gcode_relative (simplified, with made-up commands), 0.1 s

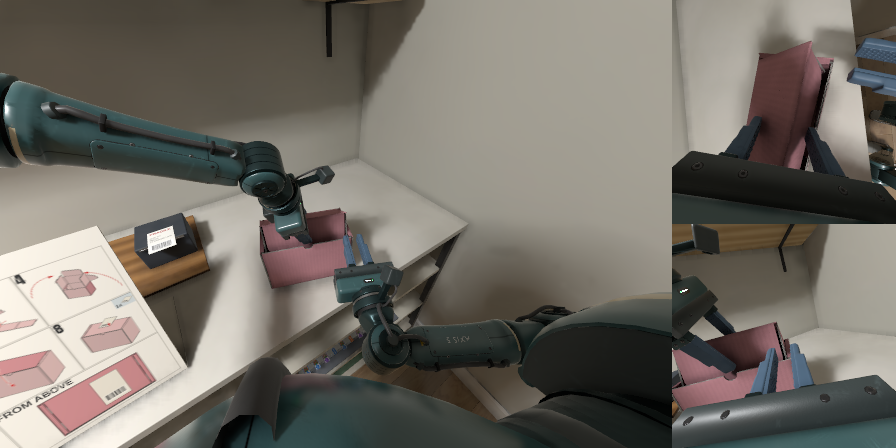R 423 -147 975, 99 -9 11, -8 -100 -3, 19. L 493 -53 984, 38 -26 -89, -92 2 -40, 61. Base. Head -15 41. Camera 110 -22 1320, 72 -20 -66, -27 -96 0

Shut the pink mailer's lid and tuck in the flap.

T2 G91 G1 X0.3 Y0.5 Z-0.4 A0.0 B3.8 C0.2 S59.4
